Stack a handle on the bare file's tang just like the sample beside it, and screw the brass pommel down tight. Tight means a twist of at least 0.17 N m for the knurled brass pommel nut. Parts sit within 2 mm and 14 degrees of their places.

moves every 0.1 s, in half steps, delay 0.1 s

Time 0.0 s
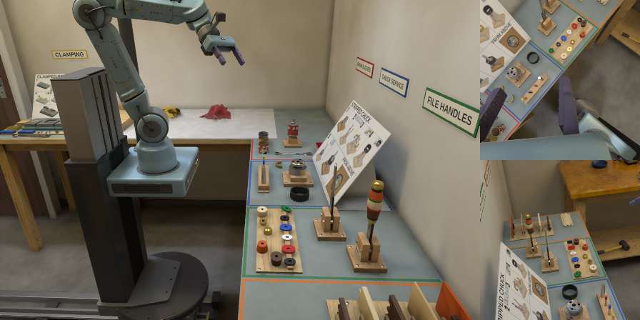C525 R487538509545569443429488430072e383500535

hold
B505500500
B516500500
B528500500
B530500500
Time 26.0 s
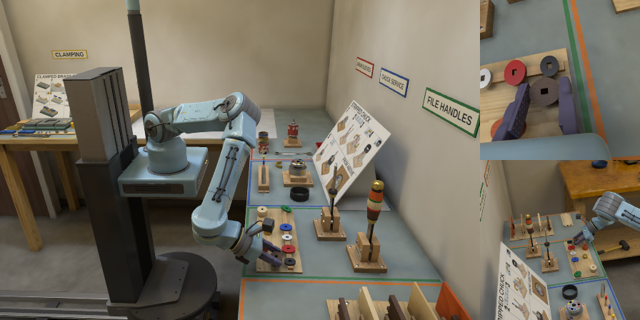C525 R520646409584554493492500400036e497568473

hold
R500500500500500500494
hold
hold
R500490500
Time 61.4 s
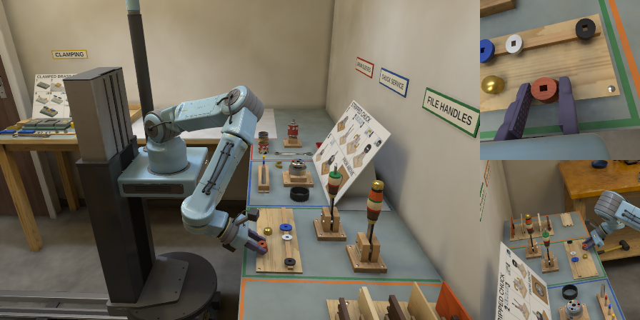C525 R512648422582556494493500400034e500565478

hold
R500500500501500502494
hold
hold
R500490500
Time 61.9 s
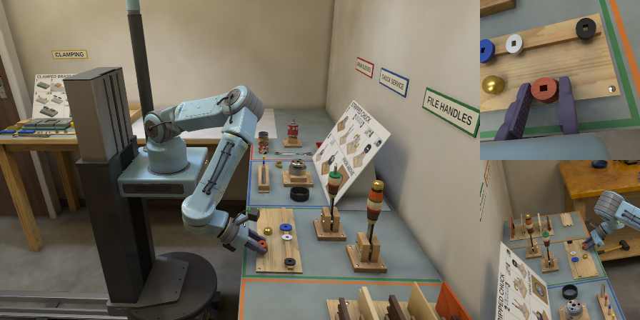C525 R512648422582557495494500400034e500564478

R503478500
R511458505e504472519
R520444511e508462533
R535430519e512448548
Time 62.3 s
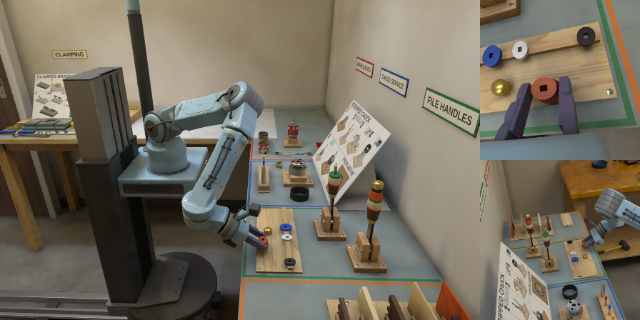C525 R513643423582557495494500400034e500561480

R548424527e515444560
R557422533e516446569
R561424535
R563422534499502498500
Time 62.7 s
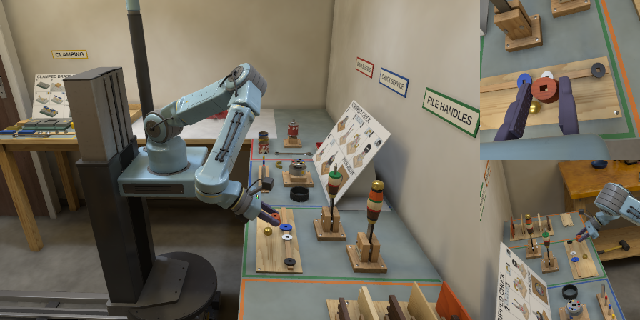C525 R522627428582557495494500400034e503550492

R563420534
R563422534
R563424534
R562426533
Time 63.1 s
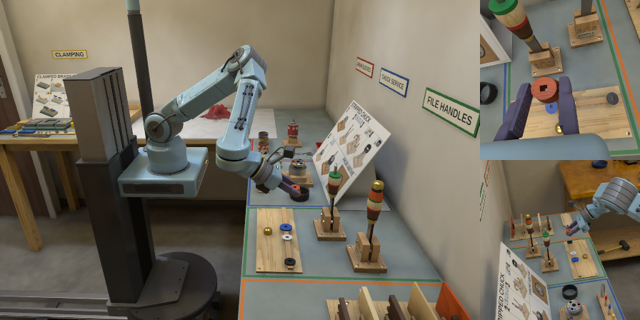C525 R536610436582557494493500400034e504539508

R561430528
R558446520e504488541
R552460512
R538478505
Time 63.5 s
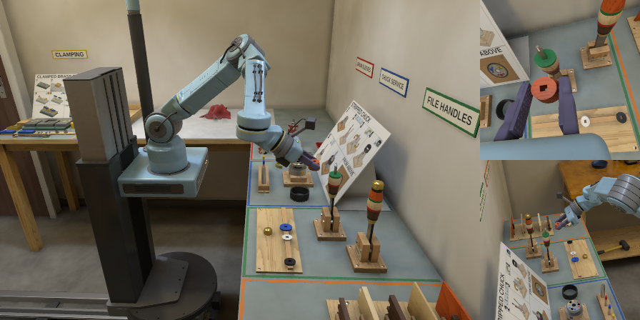C525 R549595442582557494493500400034e504533519

R522488500
R510498500
hold
R500500500
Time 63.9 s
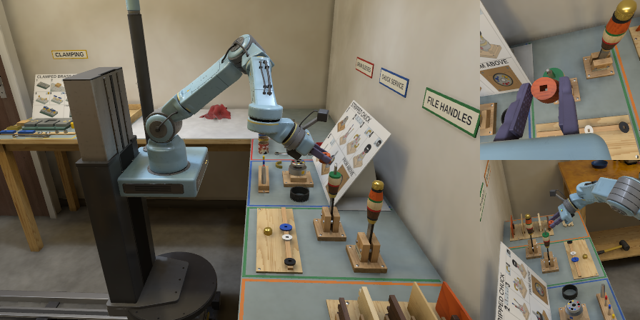C525 R555592443582556494493500400034e505533521

hold
R502500499
R512500499
R520502498
R530502498
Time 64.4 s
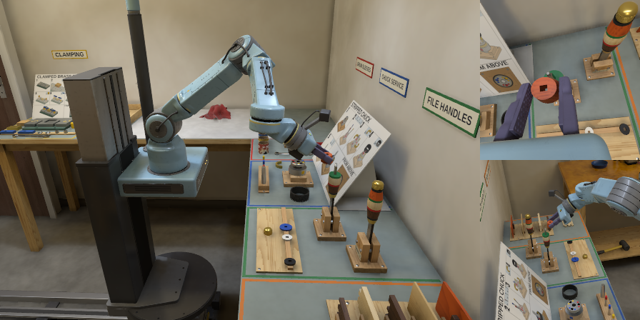C525 R556592443582556494493500400034e505534521

R535502498
R523508498
R509514499
R502518499
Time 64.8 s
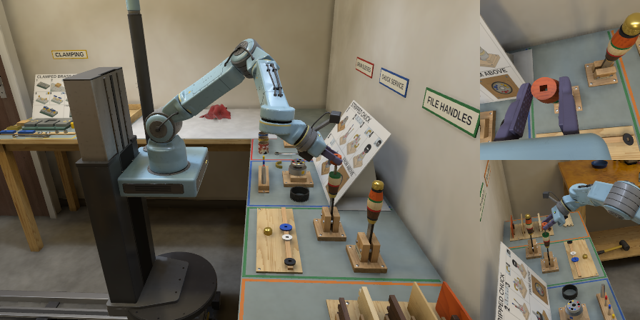C525 R562593442582556494493500400034e507536521

R500524500
R500530500
R500532500
R500526500
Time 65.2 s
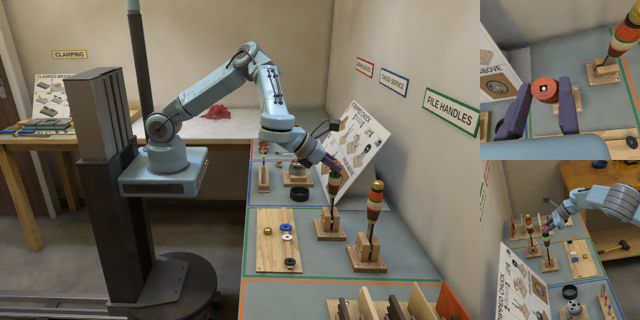C525 R562599442582556494493500400034e508539520

R500514500
hold
R500502500
hold
hold
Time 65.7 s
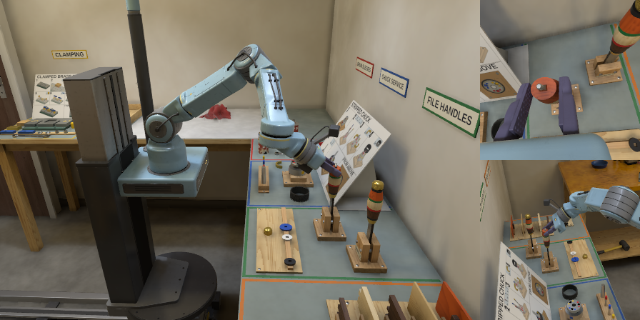C525 R562602442582556494493500400034e509540519

R500500500500500500512
R500500497
hold
R500500500
hold
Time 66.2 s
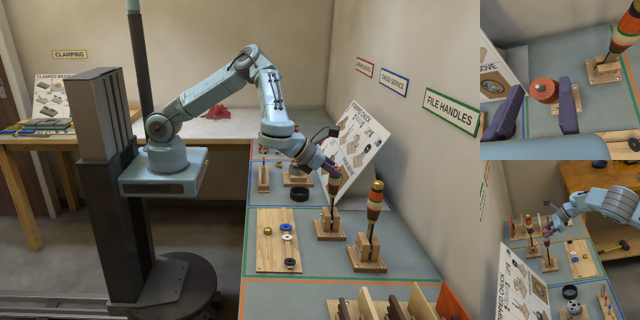C525 R562602442582556494493500400046e509540519

hold
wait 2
R494500499
R483500497
R464502494500506500500e497494502
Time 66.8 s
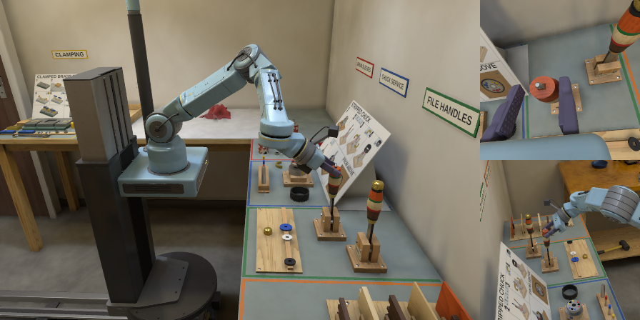C525 R561602442582556494493500400046e509540519

R449508489500514500500e499494508
R440524481499530498500
R435542470499548498496
R438554463499558498500
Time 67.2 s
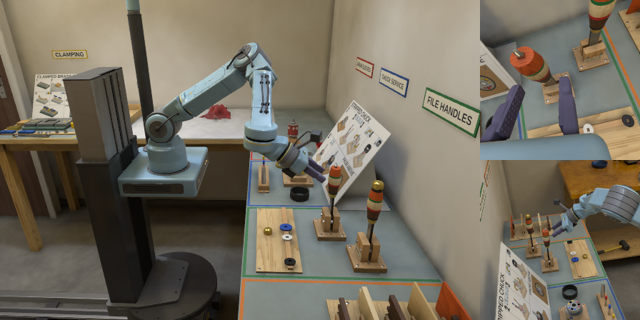C525 R550606438581556481476500403046e509539520

R437562459499566498495
R436564457499570498500e542562536
R436566457496570498500
R437564459496570498500
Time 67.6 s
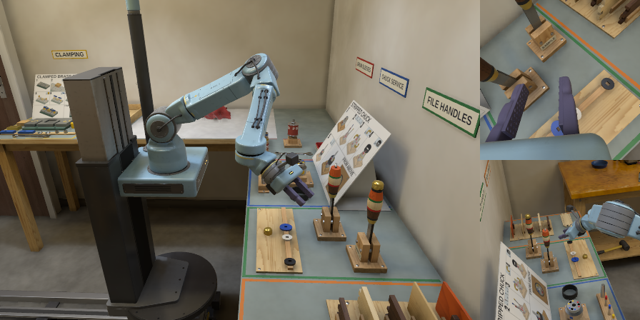C525 R536619430562555444433500426041e516548527

R435566460497570500497
R445562463497564500500
R458558468499556498500
R475542478499540498500
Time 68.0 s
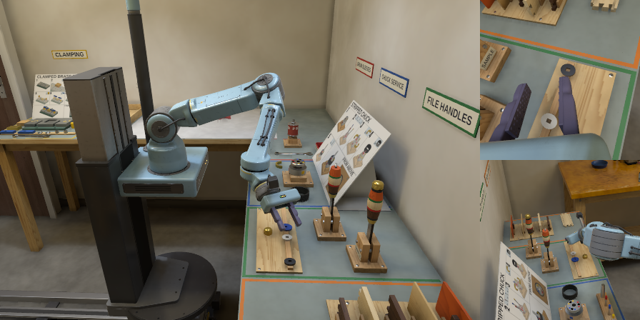C525 R523633421529554421406500466038e523565532

R488526486498526501500
R497514492500512500500
hold
R502500499500500500500
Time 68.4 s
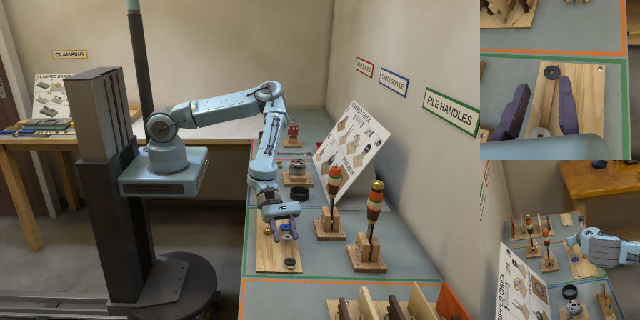C525 R520638418516553417402500482038e525572532

hold
hold
R501508494
R502518486
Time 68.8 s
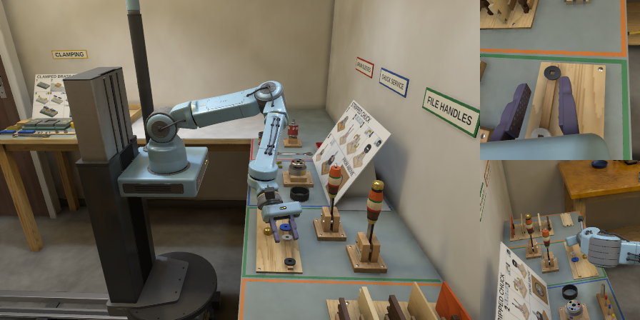C525 R520638418516553417402500482038e525572532

R504530475
R506536467
R507534468
R506526474
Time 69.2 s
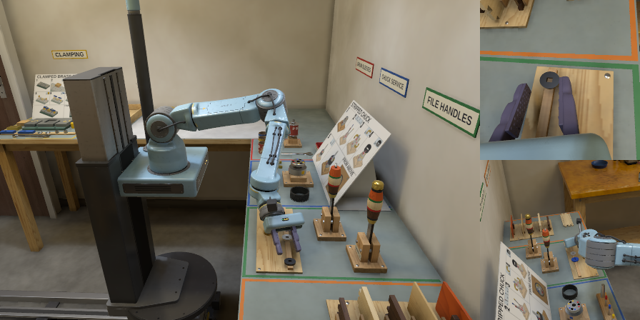C525 R521644412515553417402500482038e526577527

R505514487
R503508493500500500485
R503502498
hold
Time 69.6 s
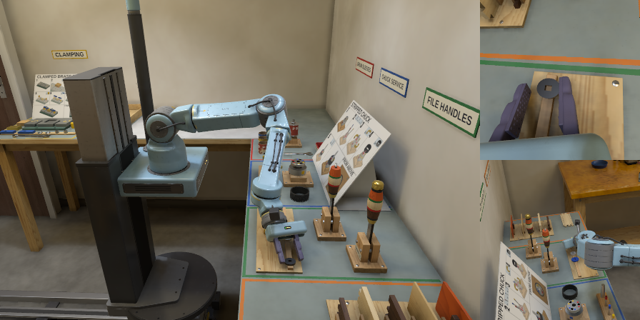C525 R523647409515553417402500482032e526581523

R501500502
hold
hold
R500500500500500500493
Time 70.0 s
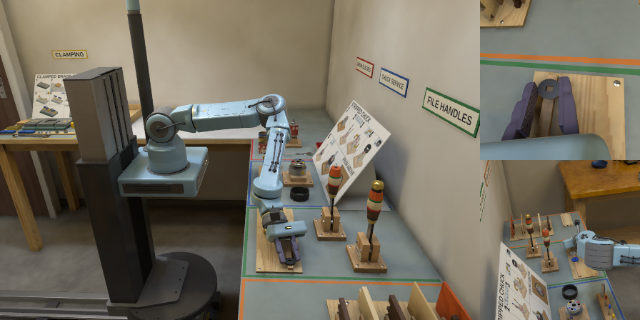C525 R523647410515553417402500482028e526581523

R500500500500500500504
hold
hold
R501490502
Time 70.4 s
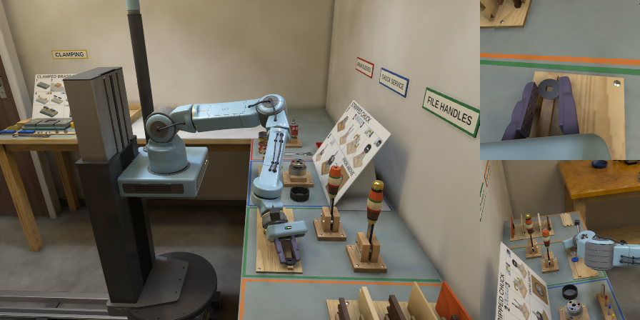C525 R523647410515553417402500482028e526581523

R504478502500496500500
R511458509500484500500
R520444518500472500500
R532432532500456500500
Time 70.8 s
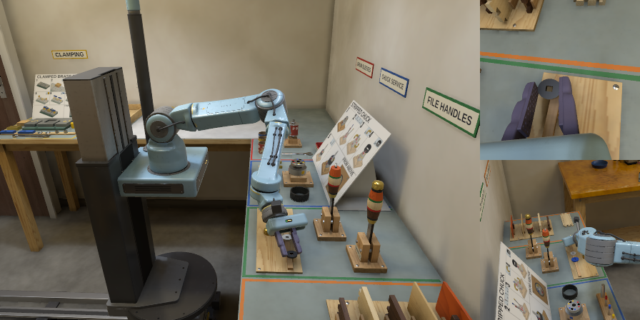C525 R525641411522553418404500474028e525577524

R542428539500444500500
R545426544500436500500
R545424547500434500500
R544424550500434500500
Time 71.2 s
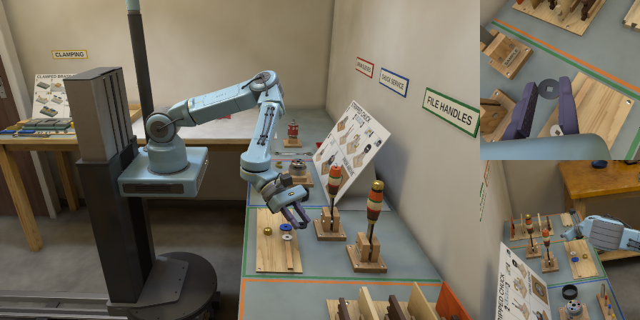C525 R534625420554553434423500436028e521562524

R544426550502434499500
R545426551502432499500
R543426551500432500500
R544428550501434502500
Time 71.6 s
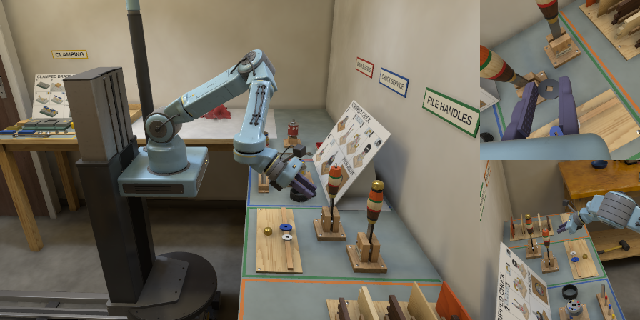C525 R543609431579552468462500407028e512544519

R544432545503436500500
R541446537502444499500
R541460530500452500500
R534478520500466500500
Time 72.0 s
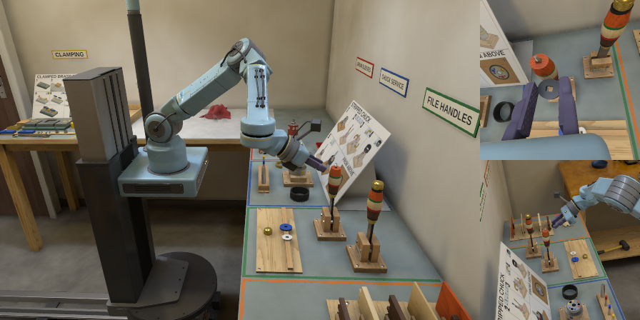C525 R552595440585552505506500400028e504535513

R523490508500480500500
R511496502
hold
hold
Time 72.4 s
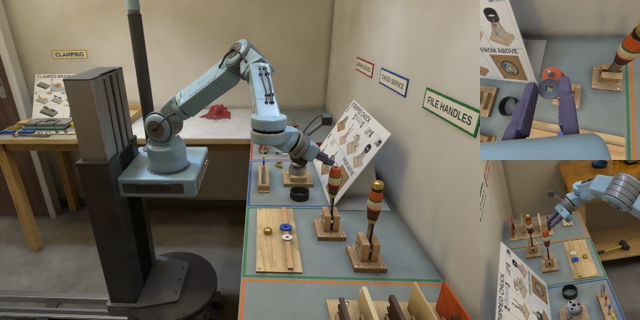C525 R557593442584552516519500402028e503536509

hold
R508500501
R519500503502500499500
R529502507502498499500
R529504507
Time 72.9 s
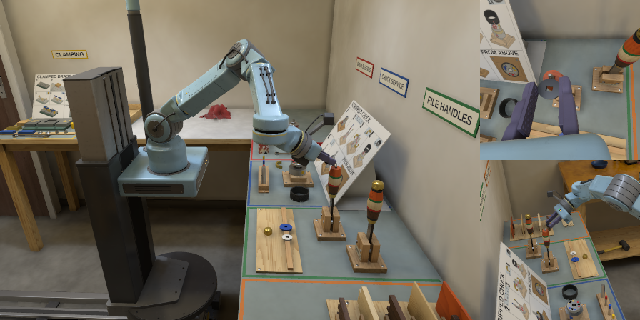C525 R558593443584552516519500402028e503536509

R521508505
R509512503
R503514500
R500516500e509514499
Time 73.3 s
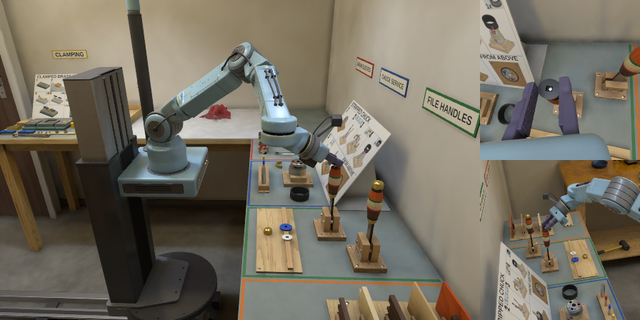C525 R563595443584552517519500402028e505538509

R500514500
R500510500
R500504500
hold
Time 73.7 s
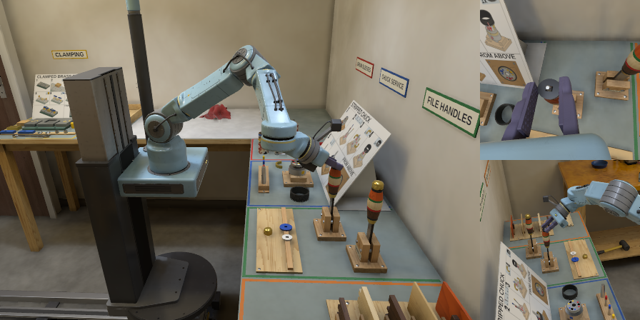C525 R563597443584551517519500402028e506540509

R500504500500500500500
hold
R500504500500500500512
hold
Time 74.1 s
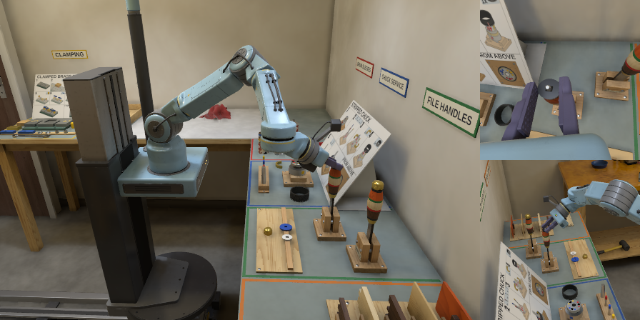C525 R563597443584551516519500402028e506540509

R500504497
hold
hold
hold
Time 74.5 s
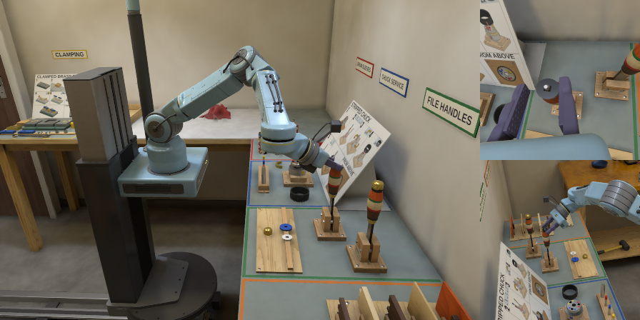C525 R563598443584551517519500402040e506541509

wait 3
R494498499
R485498496
R467504491499498506500
R449514489498496511500
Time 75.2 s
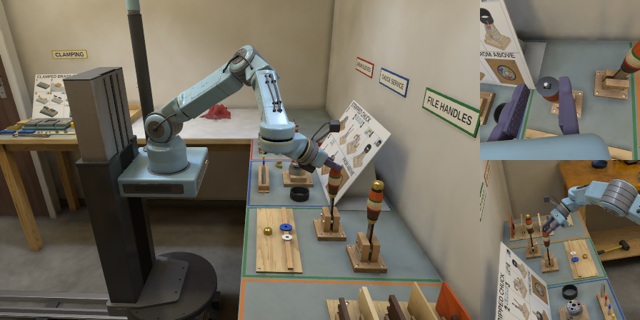C525 R562597443584551517519500402040e505540508

R429532493496490522500
R416550498491484533497
R412570503486480544500
R410580507484476550496e538548513
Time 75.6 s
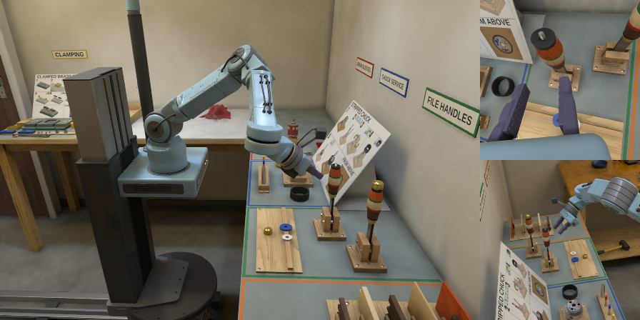C525 R545606441571567520528499404037e506542507

R410586507482476554500
R413584505479476554500
R426582503477476550500
R442580501475478549500
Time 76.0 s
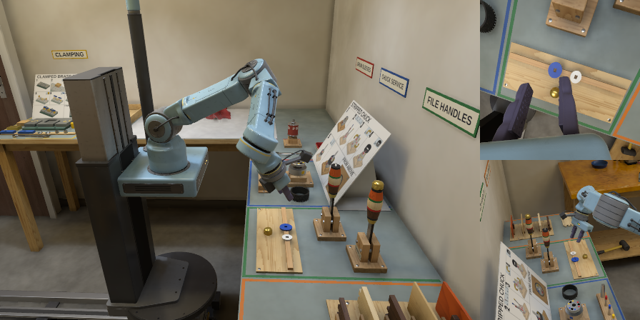C525 R528622442541589519543500410035e513552510

R466572500475480544500
R482564498476484539500e541600549
R493546497481488528500
R496530498487492519500
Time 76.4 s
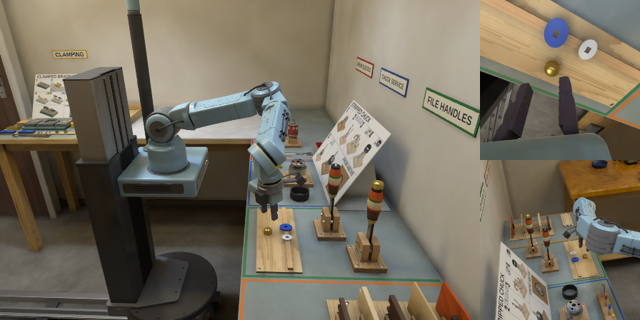C525 R519639442506600504556500417035e524576521

hold
R500506500
hold
hold
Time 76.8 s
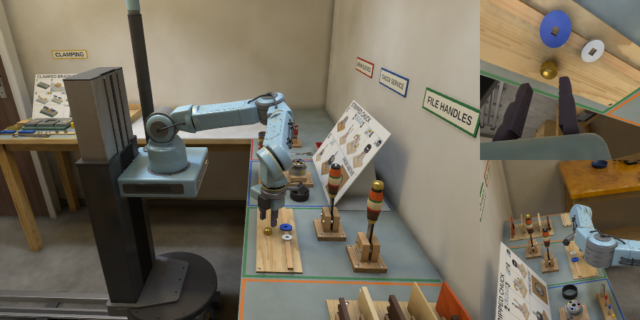C525 R518641442500600500558500419035e525579522

R500508500
R499516498
R499524498
R497530500
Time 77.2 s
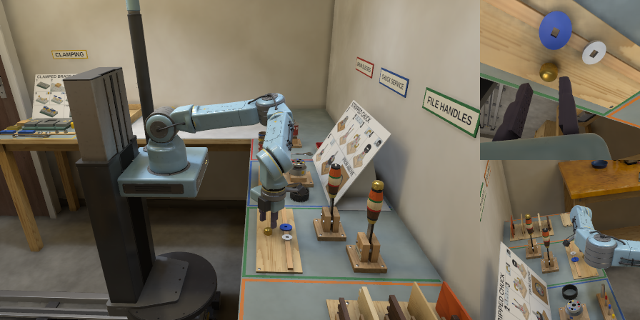C525 R518644442500600500558500419035e526580522

R498530501
R498524501
R498514504
R498508504500500500480
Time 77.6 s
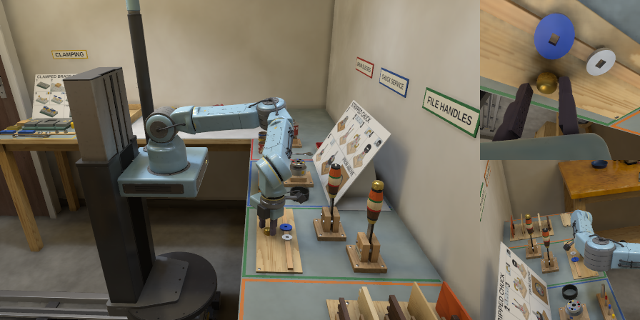C525 R518649442500600500558500419035e526583522

hold
R498500501
hold
hold
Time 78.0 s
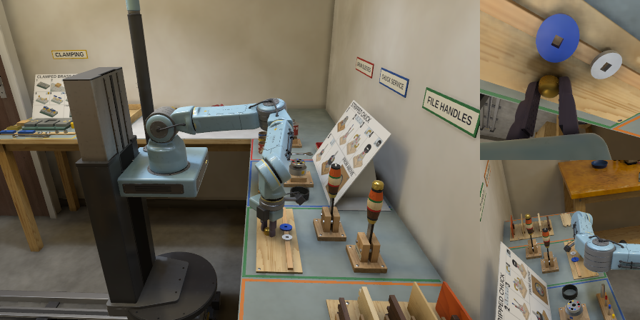C525 R517650442500600500558500419024e526584522

hold
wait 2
R500490500
R503476500500498500500
R506456501500488500500
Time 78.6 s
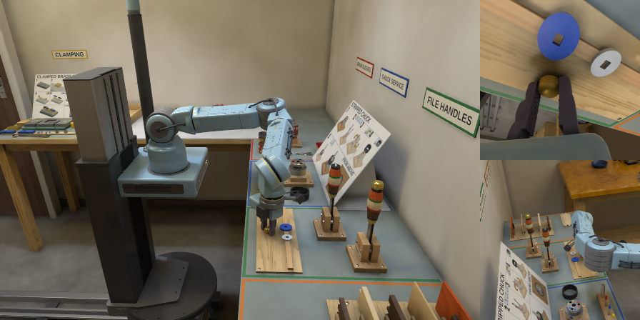C525 R517649442500600500559500419024e526583522

R514436502500478500500e497468509
R523420506500462500500e496462515
R532414507500446500500e494456512
R539410507501438502500
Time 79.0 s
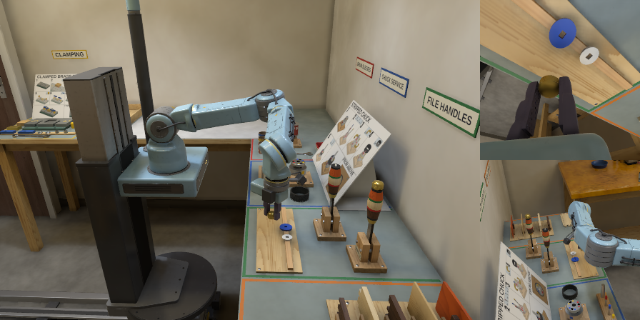C525 R522632443500600500579500438024e525574525

R546408507501434502500
R552410508500434500500
R555412508500434500500
R558416510500432500500e486460498
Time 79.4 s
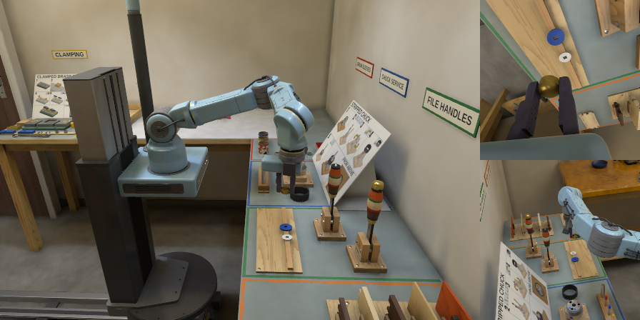C525 R532614445500600500597500478024e523565526

R560424509500432500500e487468492
R563434510503434500500e485472486
R563442510503434500500
R565452509500434500500
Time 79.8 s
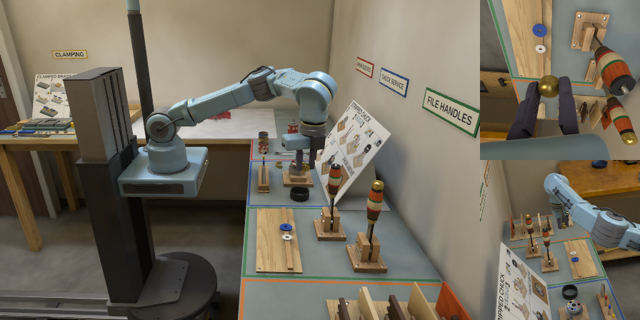C525 R547597447499600500594500535024e519556523

R562462508500434500500
R560474509502438499500
R553484507502446499500
R539492504500460500500
